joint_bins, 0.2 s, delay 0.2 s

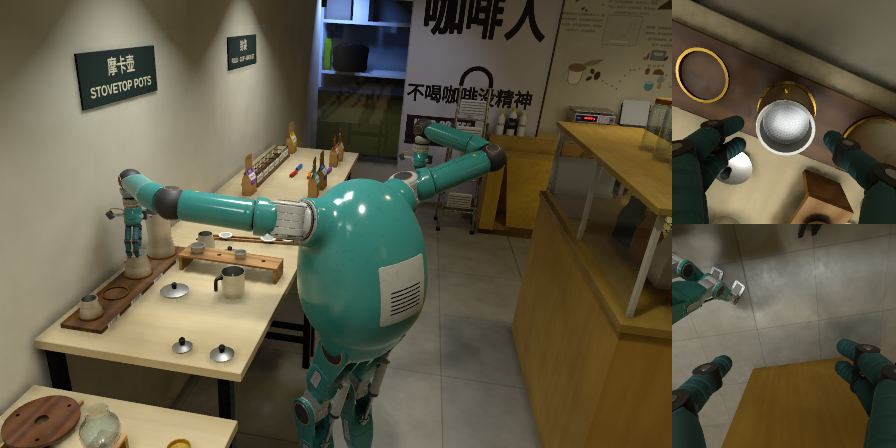R joints 95 138 -75 125 115 -97 65, 196 -491 1107, -1 -1 -100, 58 -82 0, 100, tips 0 -60 145, 12 58 146, -12 58 147. L joints 84 71 -76 56 -83 88 -26, 543 493 966, -2 4 -100, 87 -49 -4, 76, tips 0 47 146, 12 -46 147, -12 -45 147. Torso joints 481. Base. Camera -1044 971 1734, 70 -60 -39, -63 -77 5

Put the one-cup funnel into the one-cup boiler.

128 128 128 128 128 128 128 204 128 128 128 128 128 128 128 128 128 128 128 128 128 128 128 128 149 128 128 128 128 128 128 128 128 128 128 128 128 128
